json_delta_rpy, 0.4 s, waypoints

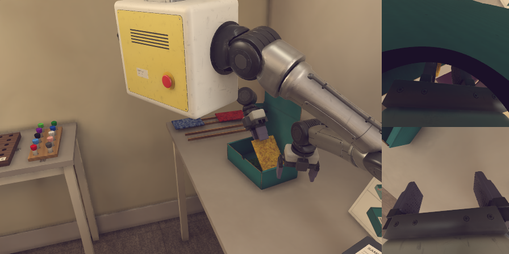R 251 -250 922, 7 20 -98, 64 -76 -11, 94. L 373 -30 927, -23 -60 -77, -27 -72 64, 27. Base. Camera -615 -711 1565, 61 66 -44, 72 -69 -6

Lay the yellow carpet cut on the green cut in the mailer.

{"right": {"position": {"x": -0.1, "y": -0.2, "z": 0.0}}, "left": {"position": {"x": 1.2, "y": 2.5, "z": -6.8}, "rotation": {"roll": -1.1, "pitch": 0.3, "yaw": 0.5}, "grip": 0.30}, "base": {"forward": -0.1, "left": -0.1, "turn_left": 0.0}}
